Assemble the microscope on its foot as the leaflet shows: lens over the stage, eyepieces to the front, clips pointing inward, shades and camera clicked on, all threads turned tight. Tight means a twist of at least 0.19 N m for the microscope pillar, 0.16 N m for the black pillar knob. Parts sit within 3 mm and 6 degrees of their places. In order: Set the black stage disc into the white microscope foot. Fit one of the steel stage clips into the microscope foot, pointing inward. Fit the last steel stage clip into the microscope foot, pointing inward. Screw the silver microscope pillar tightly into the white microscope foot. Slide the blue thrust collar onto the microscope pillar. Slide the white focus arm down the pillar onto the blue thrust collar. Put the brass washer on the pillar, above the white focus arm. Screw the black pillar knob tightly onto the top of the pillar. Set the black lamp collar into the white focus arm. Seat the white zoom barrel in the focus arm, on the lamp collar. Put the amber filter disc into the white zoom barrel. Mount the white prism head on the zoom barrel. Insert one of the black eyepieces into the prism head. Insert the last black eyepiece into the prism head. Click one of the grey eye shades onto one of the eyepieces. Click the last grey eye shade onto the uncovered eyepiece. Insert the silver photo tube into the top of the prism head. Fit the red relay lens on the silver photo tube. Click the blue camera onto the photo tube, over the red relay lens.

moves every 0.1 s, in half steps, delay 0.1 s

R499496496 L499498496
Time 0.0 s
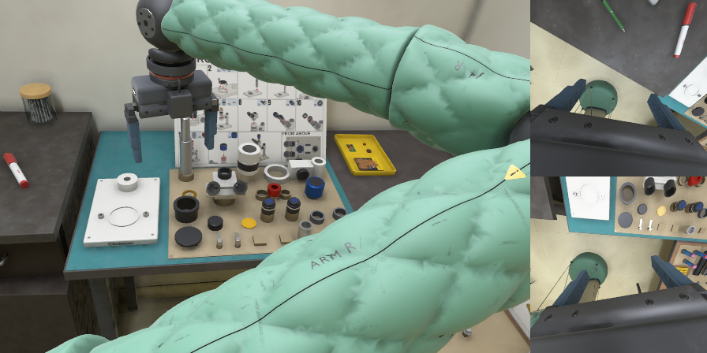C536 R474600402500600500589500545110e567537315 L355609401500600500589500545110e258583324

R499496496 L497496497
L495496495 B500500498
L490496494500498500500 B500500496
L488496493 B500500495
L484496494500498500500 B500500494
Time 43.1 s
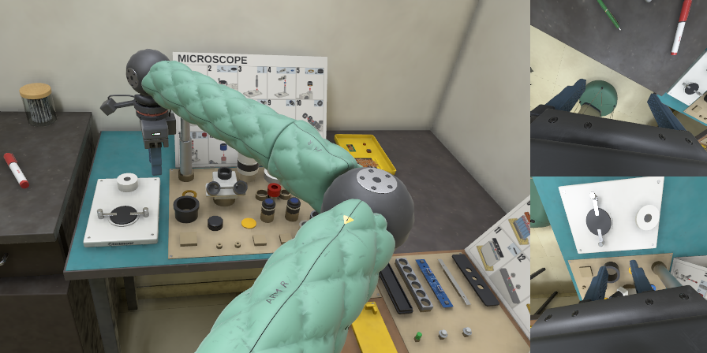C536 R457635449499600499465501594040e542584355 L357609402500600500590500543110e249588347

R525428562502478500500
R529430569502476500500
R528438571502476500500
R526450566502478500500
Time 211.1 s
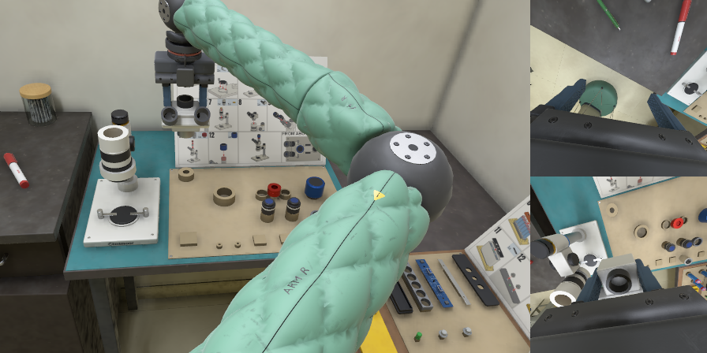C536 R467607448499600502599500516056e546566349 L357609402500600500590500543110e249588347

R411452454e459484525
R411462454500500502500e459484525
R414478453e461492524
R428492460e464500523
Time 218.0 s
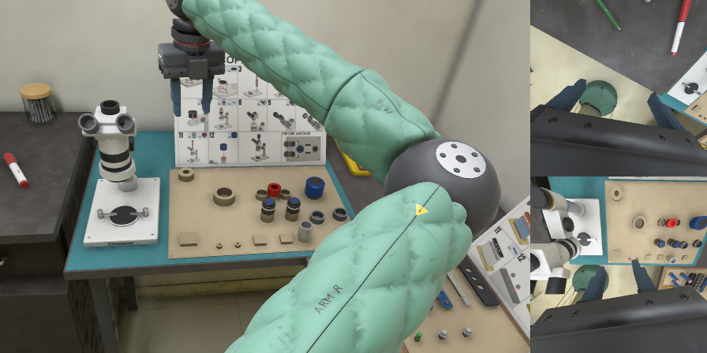C536 R481604439499600501591501542046e560569339 L357609402500600500590500543110e249588347

R582558507500484500500e525538484
R582560507500484498500e521534485
R580564505500486498500
R576566506500486500500
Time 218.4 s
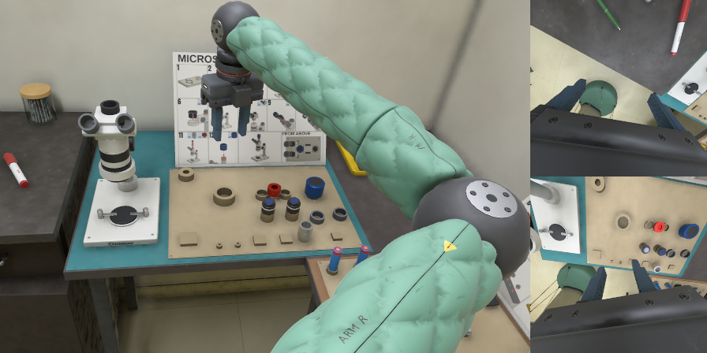C536 R500617441499600500585501553046e567576332 L357609402500600500590500543110e249588347

R572568507502486500500
R565572505501488498500
R552576504500490498500e504534499
R538576503500492500500e499530504
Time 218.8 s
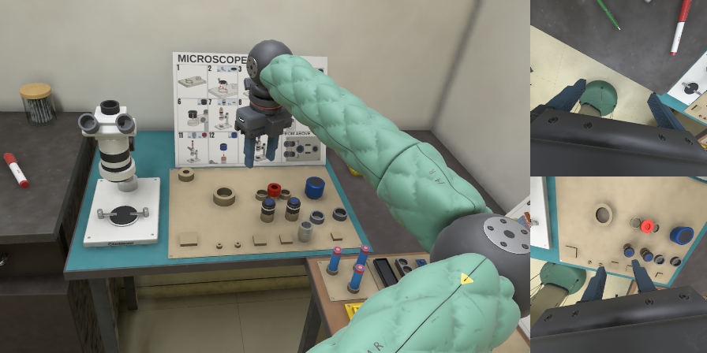C536 R515634443500600500579500561046e572584328 L357609402500600500590500543110e249588347

R523574501e497530505
R514568499502498500500
R506550499
R500530498
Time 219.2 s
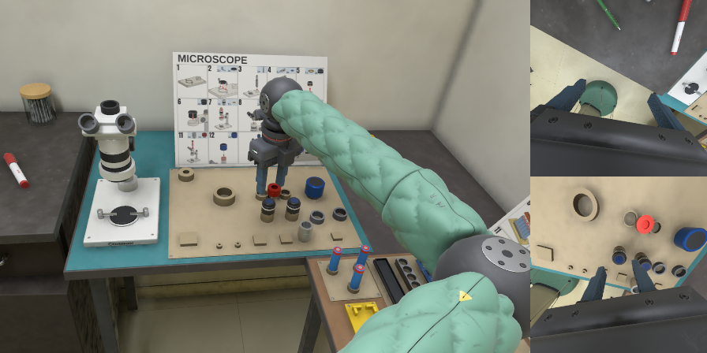C536 R520650443500600500577500564046e573589327 L357609402500600500590500543110e249589347

R498512499
hold
hold
hold
hold
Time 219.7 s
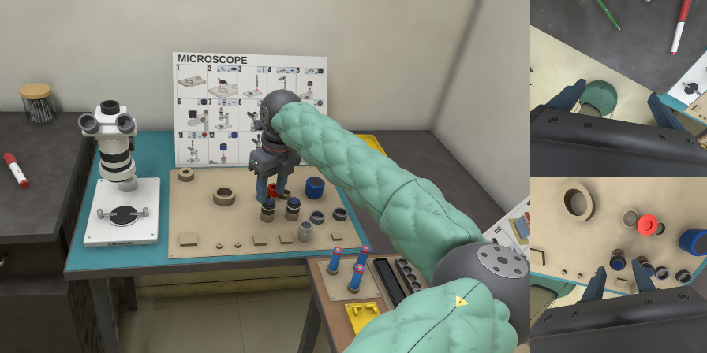C536 R520653443500600500577500564046e573590327 L357609402500600500590500543110e249589347

R497496497
R495494497
hold
R498496499
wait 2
R500504498
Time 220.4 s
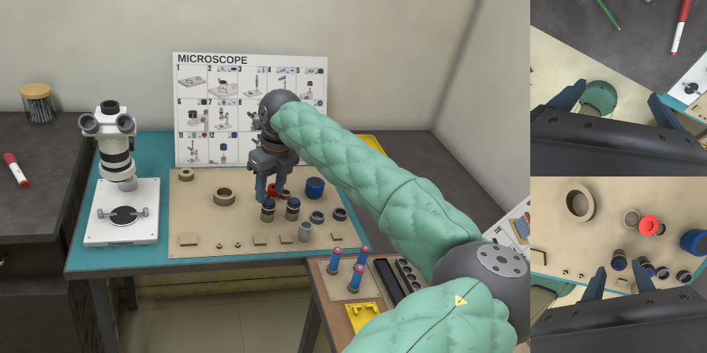C536 R519653443500600500577500564046e573590327 L357609402500600500590500543110e249589347

R500516498
R500528498
R498536499
R498532499
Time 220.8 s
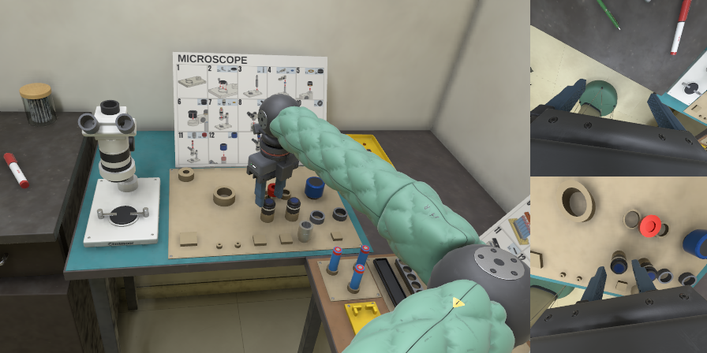C536 R519658443500600500577500564046e572593328 L357609402500600500590500543110e249589347

R500518498500500500500
R499506496
R499500496
hold
